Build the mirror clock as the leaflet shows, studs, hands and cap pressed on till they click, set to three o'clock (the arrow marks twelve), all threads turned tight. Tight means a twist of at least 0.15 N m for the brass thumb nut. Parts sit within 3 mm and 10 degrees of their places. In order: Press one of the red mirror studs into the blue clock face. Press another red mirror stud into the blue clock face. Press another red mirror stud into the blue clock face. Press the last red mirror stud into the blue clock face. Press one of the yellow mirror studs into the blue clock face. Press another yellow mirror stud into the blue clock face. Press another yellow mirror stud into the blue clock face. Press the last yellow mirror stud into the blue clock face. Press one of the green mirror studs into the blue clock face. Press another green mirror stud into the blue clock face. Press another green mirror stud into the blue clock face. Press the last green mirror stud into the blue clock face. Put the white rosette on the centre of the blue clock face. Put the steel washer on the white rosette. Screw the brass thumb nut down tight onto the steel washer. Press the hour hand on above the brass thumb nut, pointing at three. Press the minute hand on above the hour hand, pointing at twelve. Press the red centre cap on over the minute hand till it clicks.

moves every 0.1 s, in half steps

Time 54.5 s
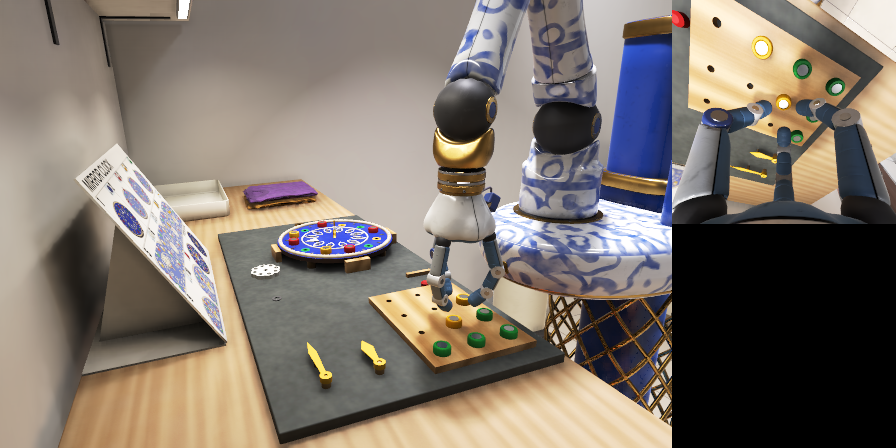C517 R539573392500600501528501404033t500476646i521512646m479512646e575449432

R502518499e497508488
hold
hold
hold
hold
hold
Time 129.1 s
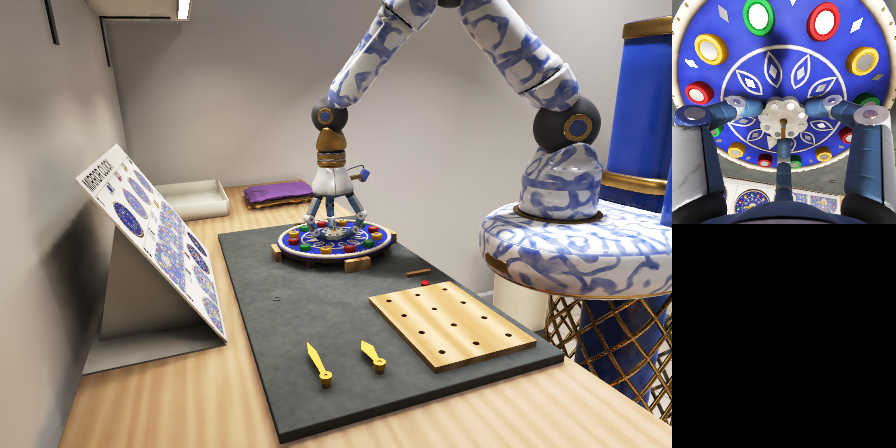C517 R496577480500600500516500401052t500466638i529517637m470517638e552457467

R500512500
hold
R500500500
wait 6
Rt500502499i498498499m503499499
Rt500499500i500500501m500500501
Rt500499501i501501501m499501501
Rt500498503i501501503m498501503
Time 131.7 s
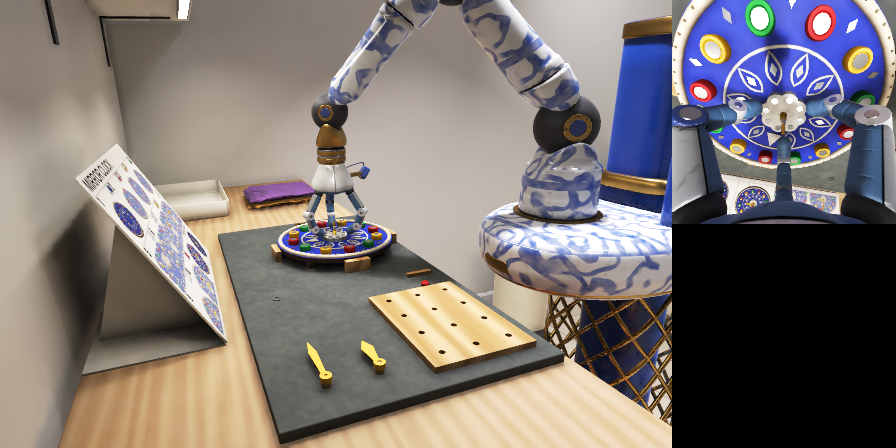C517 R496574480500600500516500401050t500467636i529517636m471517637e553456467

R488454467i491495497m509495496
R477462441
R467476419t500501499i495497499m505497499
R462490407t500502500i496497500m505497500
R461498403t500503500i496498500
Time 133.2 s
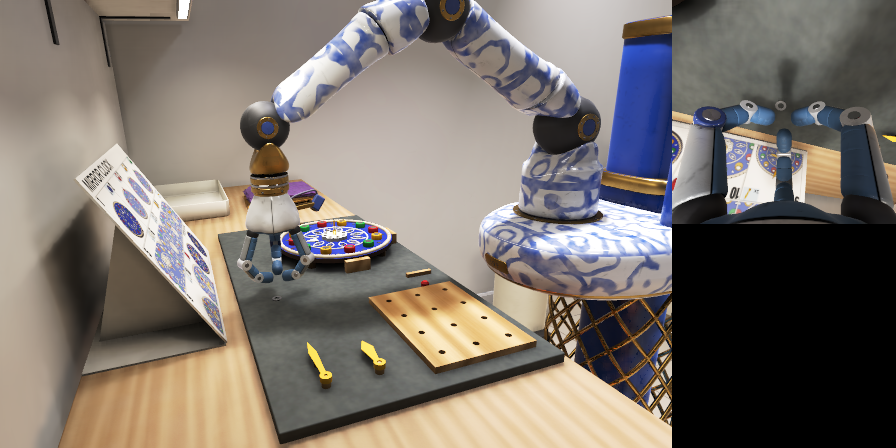C517 R472578422500600501515500401021t500480633i515509632m485509632e540474440

R500524500
R499510503
hold
hold
R500500500
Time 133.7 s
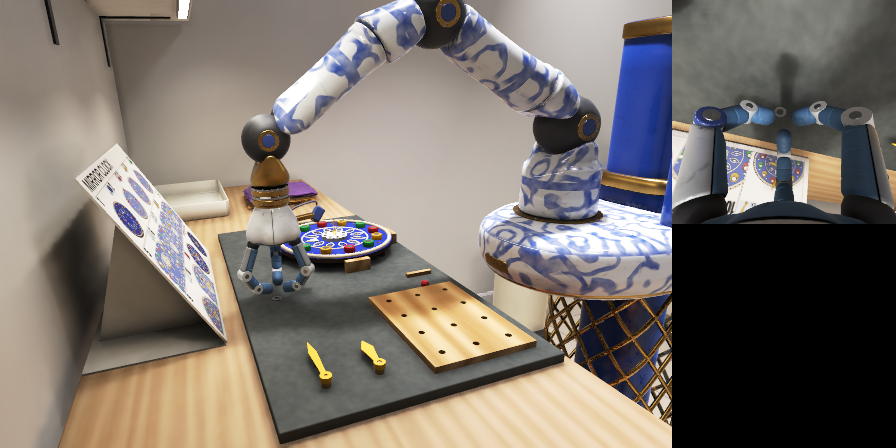C517 R472581422500600500515500401022t500480633i516509633m484509633e539476440

R498508501
R495516503
R496522505
R498522504
R498516501
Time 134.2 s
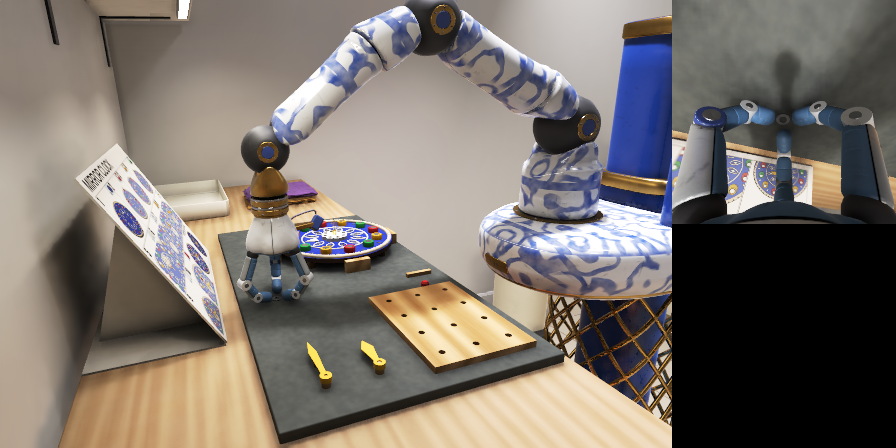C517 R472586422500600500515500401022t500480633i516509633m484509633e537478440

R498510501
R500504500
Rt500503500i498498500m503498500
Rt500505500i496497500m504497500
Rt500505500m504497500
Rt500504500i496498500m504498500
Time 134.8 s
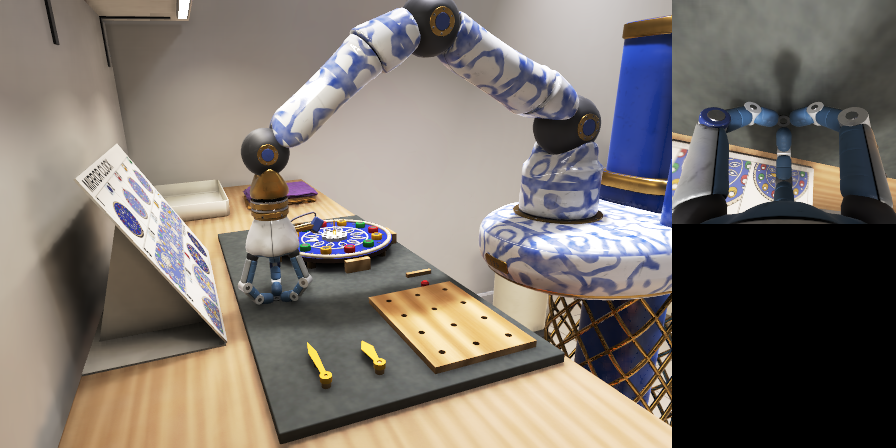C517 R471587422500600500515500401014t500485632i513507632m487507633e537479440

Rt500504500i496498500m504498500
Rt500504500i496498500m504498500
Rt500499500i499500500m501500500
R500504500t500501498i497498497m503498497
Rt500502497i495497496m505497496
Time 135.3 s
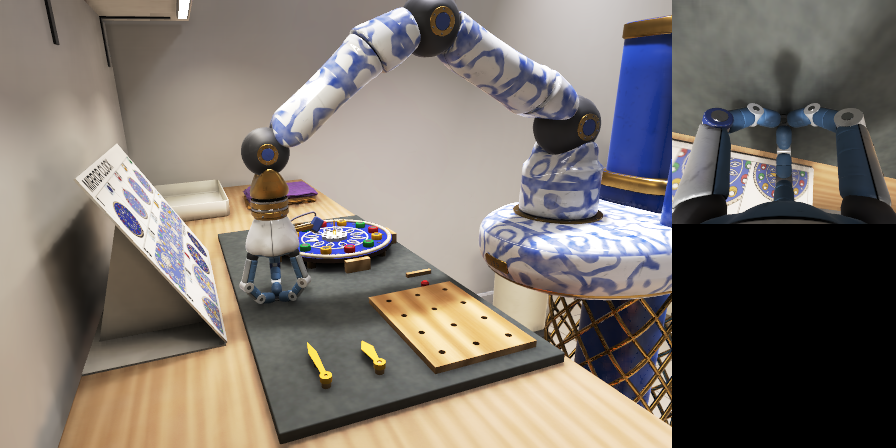C517 R471587422500600500515500401010t500487632i511506633m489506633e537479440

hold
Ri496498497
hold
hold
hold
R500500500
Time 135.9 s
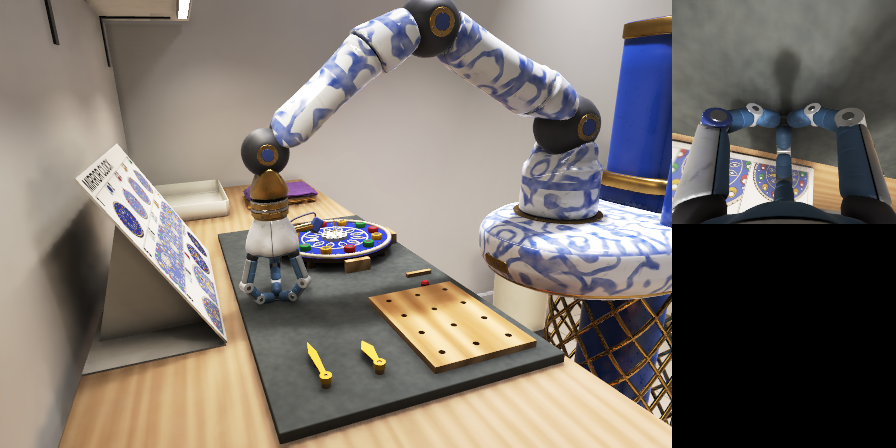C517 R471587422500600500515500401010t500486632i511506632m489506632e537479440

R500490500
R501474502e509486496
R502450503e519474499
R504432509e524464508
R513424530
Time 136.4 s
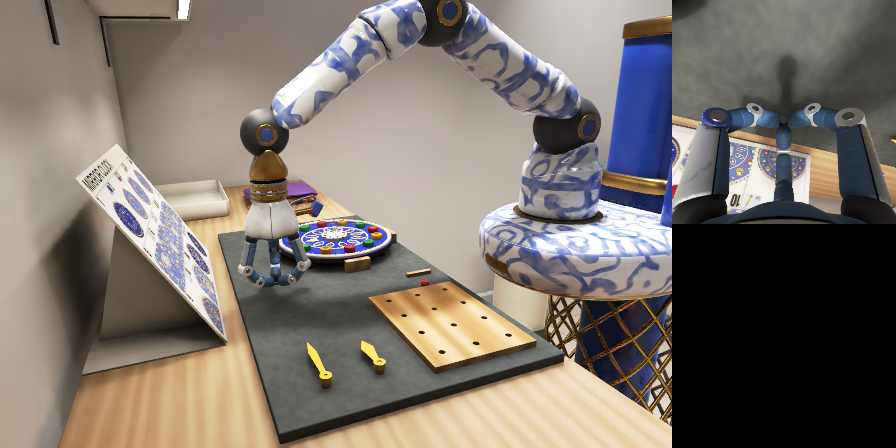C517 R472577423500600500515500401010t500486632i511506632m489506632e540474440

R523426552
R530446574
R536470586
R540488596
R541496598
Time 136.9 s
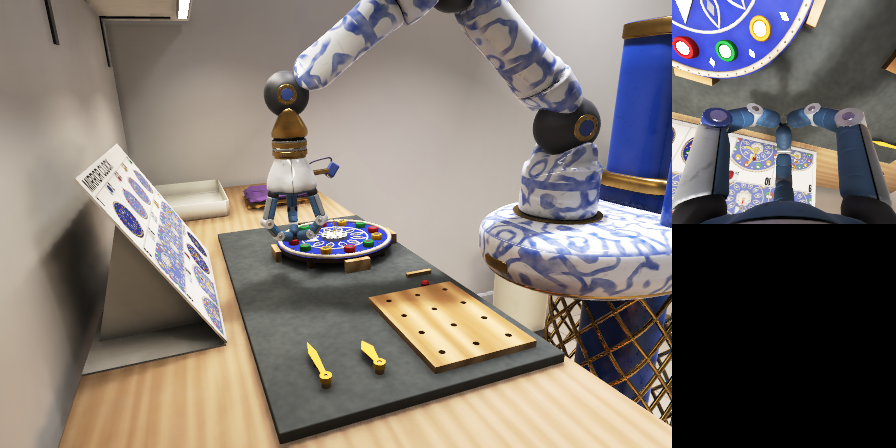C517 R480566442500600499515500401010t500486632i511506632m489506632e549460451

R541498598
R540500599
R540500599
R540502596
R538504585
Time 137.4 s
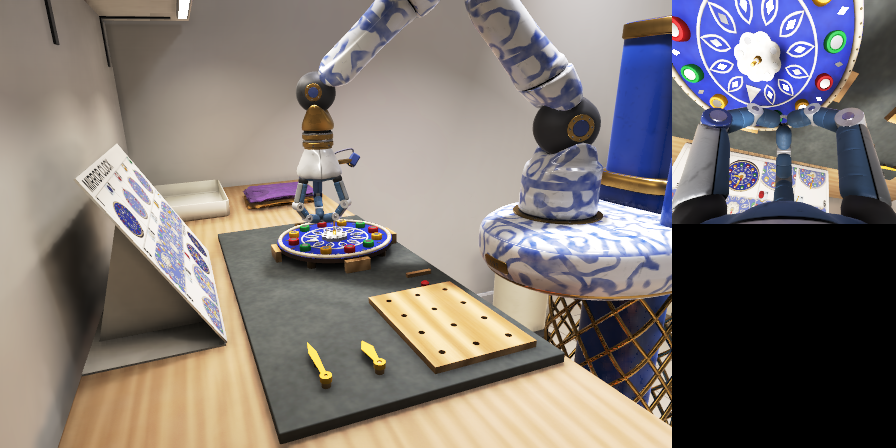C517 R491566468500600499515499401010t500486632i511506632m489506632e556454463

R532506573
R521512553
R512514533
R506510513
hold
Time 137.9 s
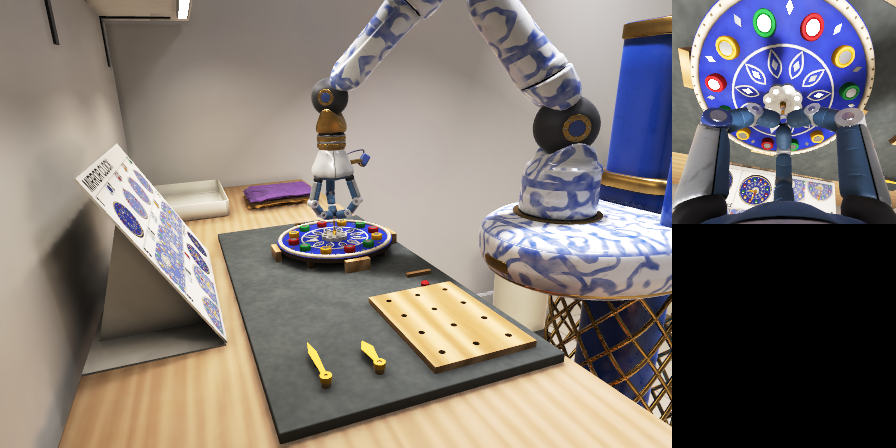C517 R496568480500600499515499401010t500486632i511506632m489506632e557453468

hold
R497502499
R497506499
R499510498
R500514500
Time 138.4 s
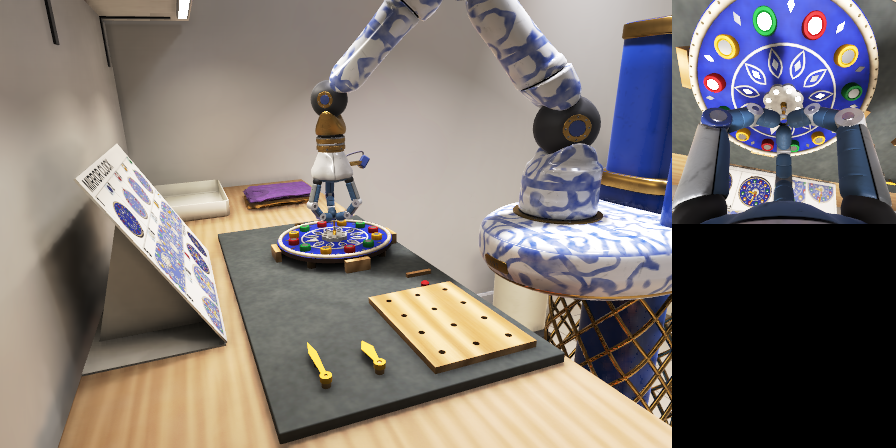C517 R496570480500600500515500401010t500486632i511506632m489506632e556454468

R500518500
R500520500
R500516500
R500512500
R500508500
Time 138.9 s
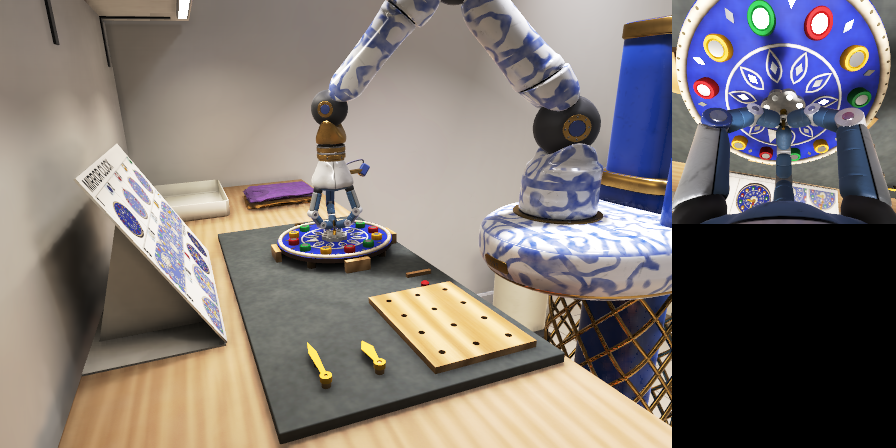C517 R496574480500600500515499401010t500486632i511506632m489506632e554456468

R500506500
hold
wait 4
R500500500
R500502500
R500504500
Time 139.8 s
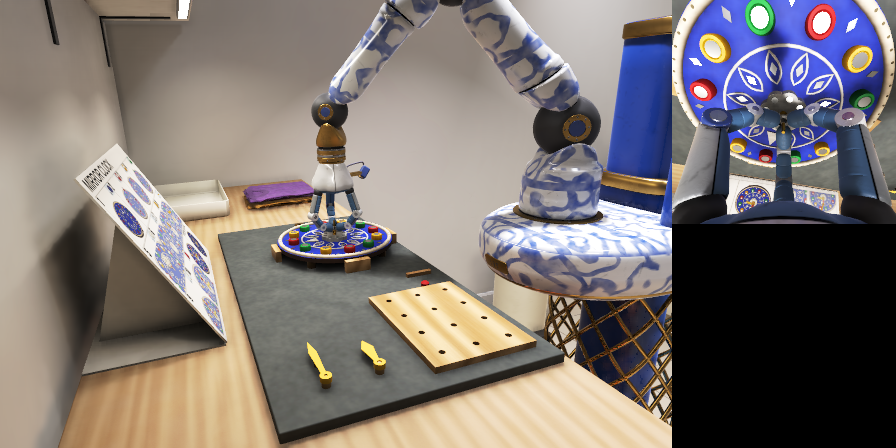C517 R496575480500600500515500401010t500486632i511506632m489506632e553456468

R501504502
R501504502
R500504500
R500506500
R502508499
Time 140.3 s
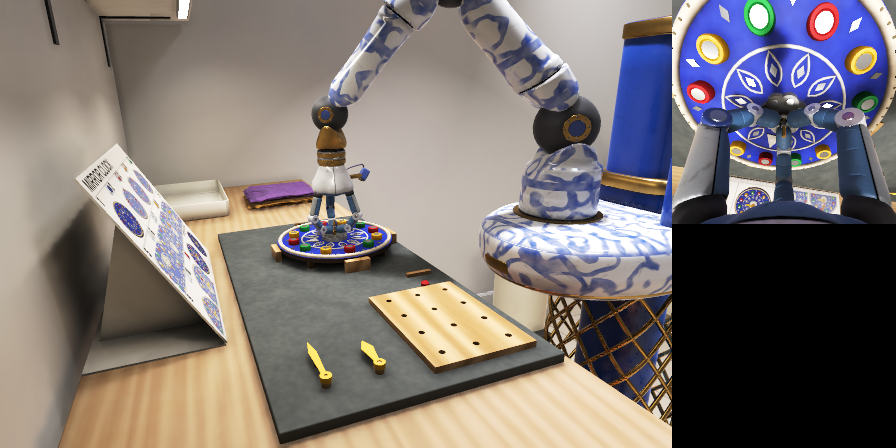C517 R496577480500600500515500401010t500486632i511506632m489506632e553457468

R502508499
R500506500
R500504500
hold
R500500500
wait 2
Rt500501499i498499499m502498498
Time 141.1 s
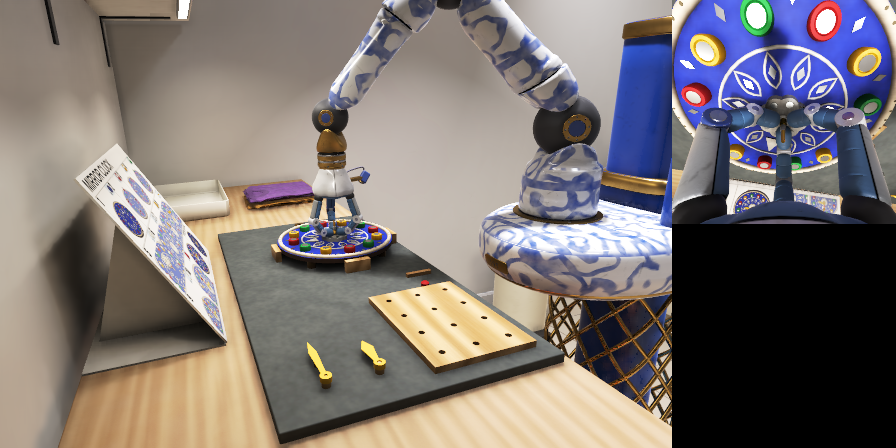C517 R496578480500600500515500401010t500486632i511506632m489506632e552457469

Rt500499500i499500500m501500500
Ri501501500m499501500
Rt500498500i502501500m498501500
Rt500497500i503502500m496502500
Ri504502500m496502500
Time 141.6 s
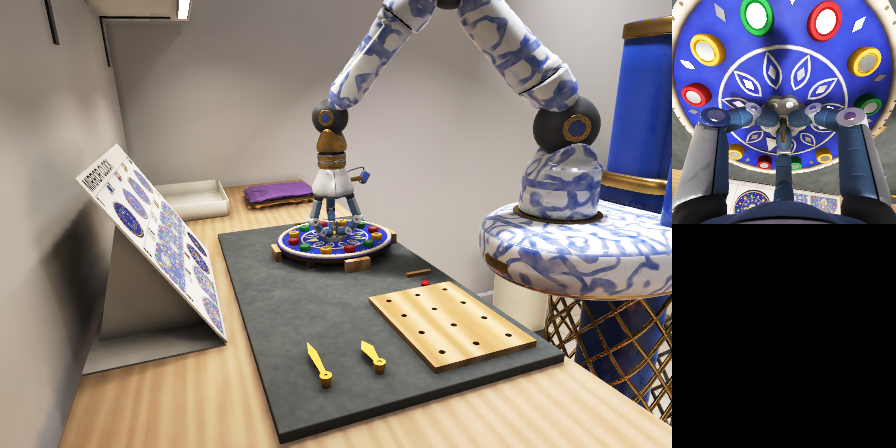C517 R496578480500600500515500401014t500484632i513507632m488507632e552457469

Rm497502500
Rt500499500
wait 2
R500498500
hold
R500488500t500494500i505503500m495503500
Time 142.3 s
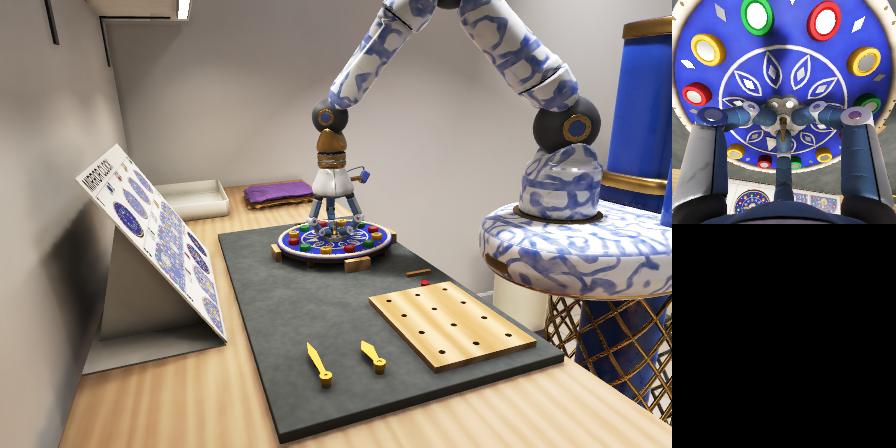C517 R496577480500600500515500401020t500482632i516509632m485509632e552457469

R500472500t500493500m494504500
R495458511
R484450530e513488501
R469456557500498500500
R455474581500492500500
